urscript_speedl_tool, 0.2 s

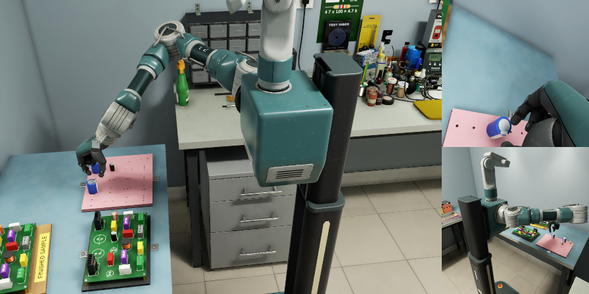R -381 805 1042, 3 100 1, -96 2 27, 13, tips 15 27 124, 15 67 126, 6 44 74, -10 40 66, -21 39 59. Base. Camera 885, 0 56 83, 100 0 0

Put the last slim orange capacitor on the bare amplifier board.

speedl(in_tool([-0.267, 0.162, 0.001, -0.07, 0.04, 0.70]), a=5)
rq_move(221)
set_thumb([0.000, 0.000, 0.000])
set_index([0.000, 0.000, 0.000])
set_middle([0.000, 0.000, 0.000])
set_ring([0.000, 0.000, 0.000])
set_little([0.000, 0.000, 0.000])
set_base([0.000, 0.000, 0.00])
